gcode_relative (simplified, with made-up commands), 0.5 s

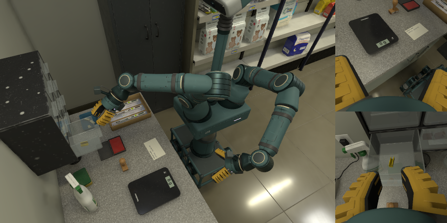R 110 -654 1294, 8 -79 -60, -99 -11 0, 32. L 440 -282 1132, -53 -63 -57, -76 65 0, 87. Camera 758 -653 1990, -59 29 -75, 44 90 0

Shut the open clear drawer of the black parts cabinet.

T1 G91 G1 X-0.6 Y-5.3 Z-46.9 A-4.5 B-0.3 C-0.1 S29.7
T2 G91 G1 X0.1 Y0.1 Z0.0 A0.0 B0.0 C0.0 S87.2
